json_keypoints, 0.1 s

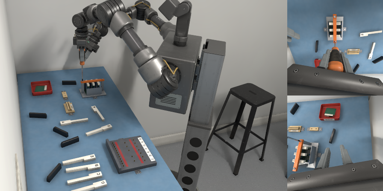R 638 -199 145, 36 46 -81, 78 -62 -1, 30. L 565 -40 229, 0 0 -100, -38 92 0, 29. Base. Camera -78 1337 892, 17 -85 -50, -96 -25 9
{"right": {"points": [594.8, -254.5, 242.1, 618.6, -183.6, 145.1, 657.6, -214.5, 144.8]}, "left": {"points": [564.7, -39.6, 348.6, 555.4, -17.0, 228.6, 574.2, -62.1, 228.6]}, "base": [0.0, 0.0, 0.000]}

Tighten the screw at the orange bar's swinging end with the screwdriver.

{"right": {"points": [595.1, -254.4, 242.0, 618.9, -183.4, 144.9, 657.9, -214.3, 144.6]}, "left": {"points": [564.1, -39.3, 351.5, 560.3, -29.9, 231.5, 567.9, -48.6, 231.4]}}
